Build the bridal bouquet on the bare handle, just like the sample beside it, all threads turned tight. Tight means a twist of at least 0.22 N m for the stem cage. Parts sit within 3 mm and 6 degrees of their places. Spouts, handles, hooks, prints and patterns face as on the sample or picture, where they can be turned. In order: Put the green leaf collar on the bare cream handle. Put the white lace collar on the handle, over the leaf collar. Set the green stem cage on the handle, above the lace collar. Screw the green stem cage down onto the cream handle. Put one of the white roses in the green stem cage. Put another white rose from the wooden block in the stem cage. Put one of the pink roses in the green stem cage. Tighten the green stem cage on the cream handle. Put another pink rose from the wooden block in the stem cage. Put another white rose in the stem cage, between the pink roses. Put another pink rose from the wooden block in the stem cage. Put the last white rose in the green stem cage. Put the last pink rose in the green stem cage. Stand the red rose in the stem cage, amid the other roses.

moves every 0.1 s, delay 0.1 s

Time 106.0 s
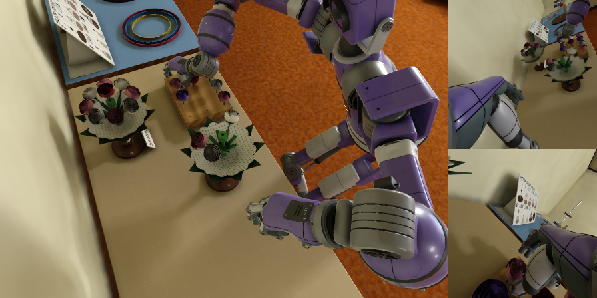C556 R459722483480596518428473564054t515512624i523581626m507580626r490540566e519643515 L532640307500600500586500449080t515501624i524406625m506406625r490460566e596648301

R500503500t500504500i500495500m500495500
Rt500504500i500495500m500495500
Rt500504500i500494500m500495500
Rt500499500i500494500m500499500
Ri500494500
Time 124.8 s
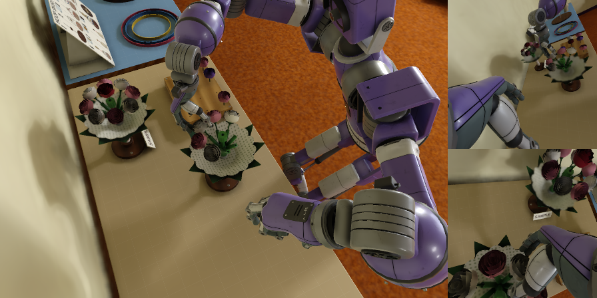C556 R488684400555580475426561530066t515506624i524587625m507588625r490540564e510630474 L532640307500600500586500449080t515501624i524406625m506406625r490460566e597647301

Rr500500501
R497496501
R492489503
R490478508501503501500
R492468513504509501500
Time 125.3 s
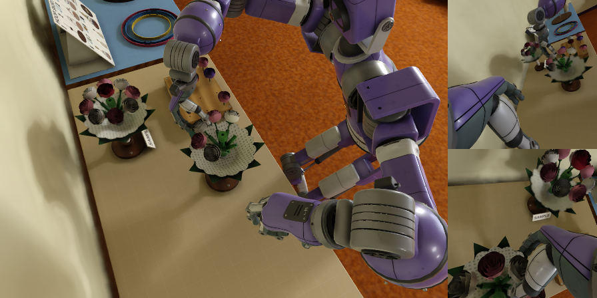C556 R486682401555580475426561530066t515506624i524587625m507588625r490540566e511629474 L532640307500600500586500449080t515501624i524406625m506406625r490460566e597647301

R497466517507514501500
R502472518508516502500
R505480520509517502500
R507490521509517502500
R508498521509517502500
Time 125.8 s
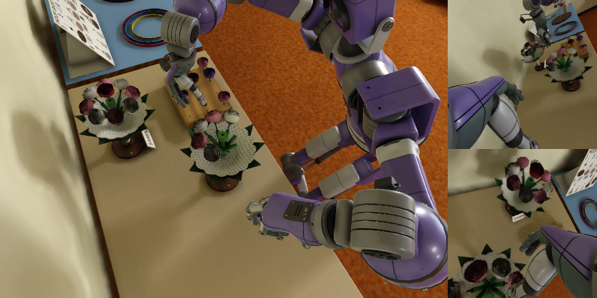C556 R485667409546584472435554554066t515506624i524587625m507588625r490540566e514619476 L532640307500600500586500449080t515501624i524406625m506406625r490460566e597647301

R509502522508517501500
R509504522508517501500e505491510
R509505523509516501500
R509505523509516502500
R510506523509517502500
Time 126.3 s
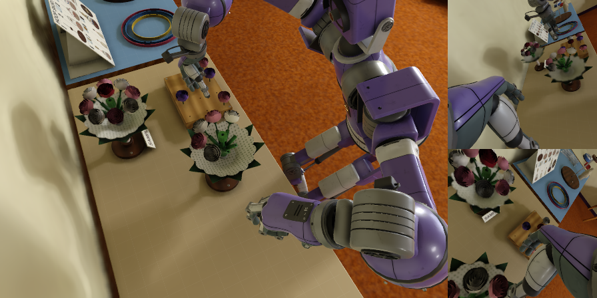C556 R489668421534590473455541579066t515506624i524587625m507588625r490540566e516615482 L532640307500600500586500449080t515501624i524406625m506406625r490460566e597647301

R509507522509517501500
R509508522509517501500
R509510522509517502500
R509511522508517502500
R509514522508517501500
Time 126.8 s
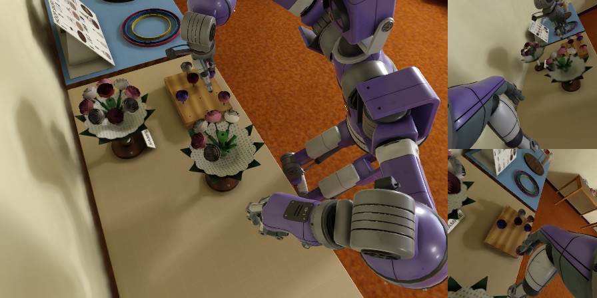C556 R493673434523595479482526595066t515506624i524587625m507588625r490540566e518613487 L532640307500600500586500449080t515501624i524406625m506406625r490460566e597647301

R509515521509517501500
R509517522509517502500
R509519522509517502500e500502506
R509521522509517501500e499504505
R509522521508517501500e498507505
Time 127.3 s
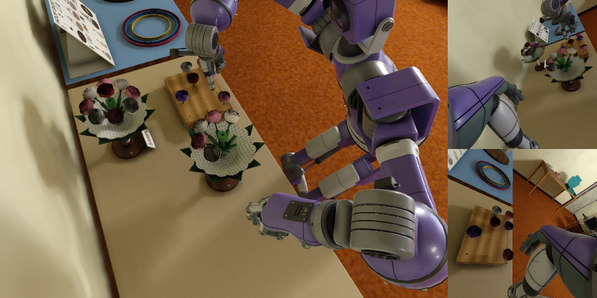C556 R498681446514598488513510599066t515506624i524587625m507588625r490540566e518615492 L532640307500600500586500449080t515501624i524406625m506406625r490460566e597647301

R509523521508517502500e498508507
R508524522509517502500e498508506
R508524522509517502500
R509524521508517501500
R508527519507516501500
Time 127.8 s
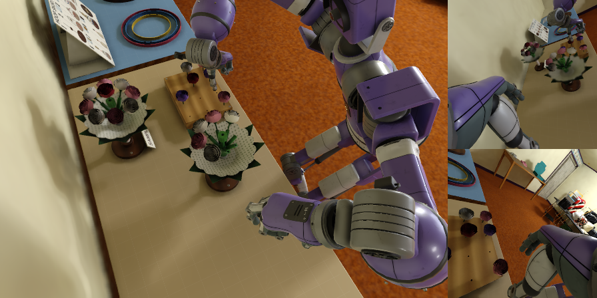C556 R503694458508600500544496590066t515506624i524587625m507588625r490540566e517619495 L532640307500600500586500449080t515501624i524406625m506406625r490460566e597647301

R507534518507514501500
R504532512505509501500
R502526506503505501500
R500515501
R500507500
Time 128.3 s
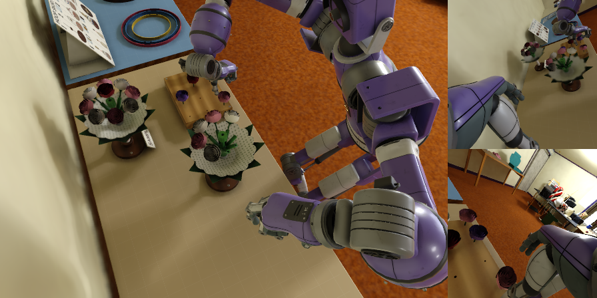C556 R506710466507599509562488577066t515506624i524587625m507588625r490540566e514629496 L532640307500600500586500449080t515501624i524406625m506406625r490460566e597647301

hold
hold
R500501500t500501500i500499500
R500507500t500505500i500495500m500495500
R499515500
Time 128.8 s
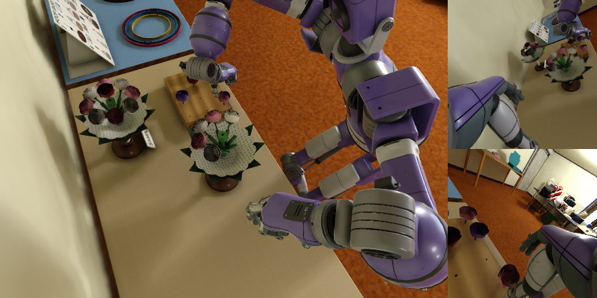C556 R505712466507599509562488577066t515506624i524587625m507587625r490540566e514629496 L532640307500600500586500449080t515501624i524406625m506406625r490460566e597647301

R499521500t500505500i500495500m500495500
R499523500t500505500i500495500m500495500e496510494
R499520500i500495500m500495500
R500515500t500504500i500495500m500495500
R500509500t500504500i500495500m500495500
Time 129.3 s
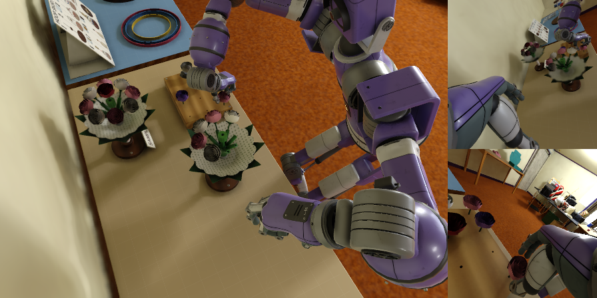C556 R505722466507599509562488577050t515514624i524578625m506579625r490540566e512634493 L532640307500600500586500449080t515501624i524406625m506406625r490460566e598647301

R500503500t500504500i500495500m500495500
Rt500504500i500495500m500495500
Rt500504500i500495500m499500500
Ri500499500m500498500
Rt501512498i499495499m500495498r500500498
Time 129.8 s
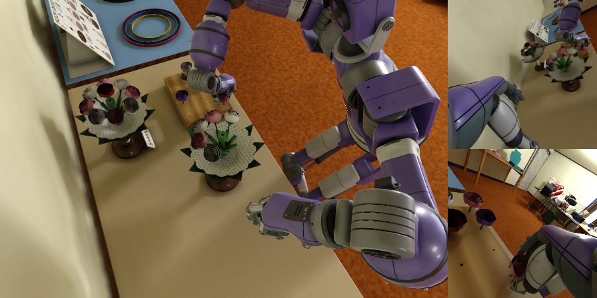C556 R505724467507599509562488577042t515517625i524573626m506575625r490540566e511636493 L532640307500600500586500449080t515501624i524406625m506406625r490460566e598647301

R500498500t502520496i499491498m500490497r500500497
R500490500t502521496i499490498m500489497r500500497
R500479500t502522495i499488497m500488497r500500497
R500466500r500500497
R501455499r500500497
